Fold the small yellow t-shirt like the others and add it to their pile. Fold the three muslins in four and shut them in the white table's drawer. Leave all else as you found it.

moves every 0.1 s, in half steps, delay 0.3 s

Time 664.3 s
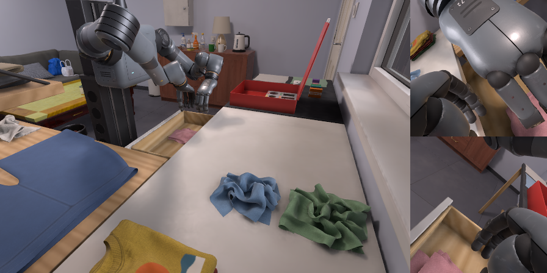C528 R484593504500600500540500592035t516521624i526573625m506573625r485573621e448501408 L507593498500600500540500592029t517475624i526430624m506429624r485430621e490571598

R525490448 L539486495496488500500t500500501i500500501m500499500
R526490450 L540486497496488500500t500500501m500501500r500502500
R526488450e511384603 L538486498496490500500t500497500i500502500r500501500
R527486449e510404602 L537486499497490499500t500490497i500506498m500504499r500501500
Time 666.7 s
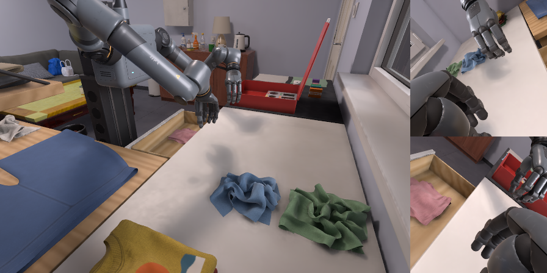C528 R507584436500600499540501591035t516521624i526573625m506573625r485573621e427492400 L536581490502598480497520598018t517471624i525437625m506436625r486436621e492572593

R511498449e496530489 L506498494495492499500
R506498475 L503498498497496499500
R501500495500500500500
hold
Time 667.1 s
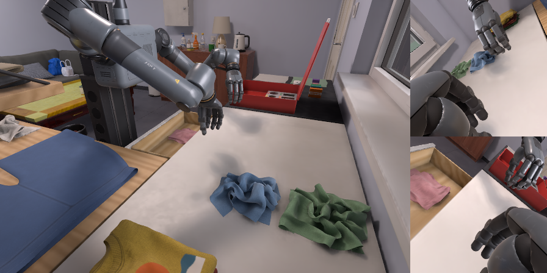C528 R510583421500600499541501591035t516521624i526573625m506573625r485573621e425499397 L537581488503597475490525596016t517470624i525437625m506437625r486437621e491574593

hold
hold
hold
B508500501
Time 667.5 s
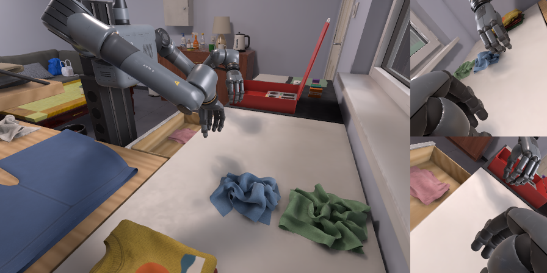C528 R510583420500600500540500591035t516521624i526573625m506573625r485573621e425500396 L537580487503597474489526596016t517470624i525437625m506437625r486437621e491574593

B523500503
B538500505
B547500506
B549500506
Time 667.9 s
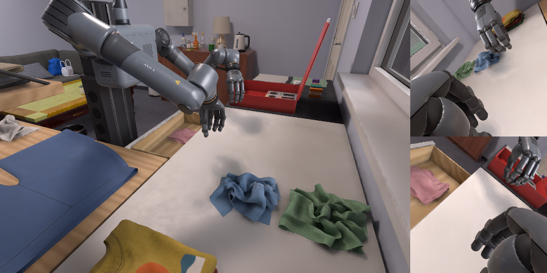C528 R513582419501600499540500592035t516521624i526573625m506573625r485573621e429500395 L540579487504597474489526596016t517470624i525437625m506437625r486437621e494574591

B543500506
B530500504
B513500502
L492496502
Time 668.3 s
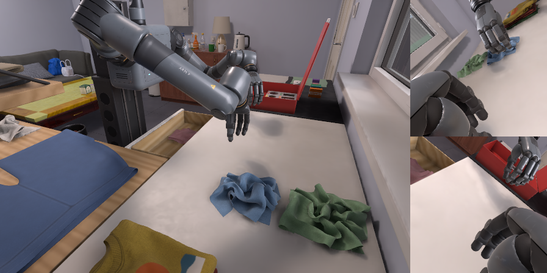C528 R536584412499600500539500592035t516521624i526573625m506573625r485573621e450500387 L561581480503597475487526596016t517470624i525437625m506437625r486437621e512574585

hold
hold
hold
hold
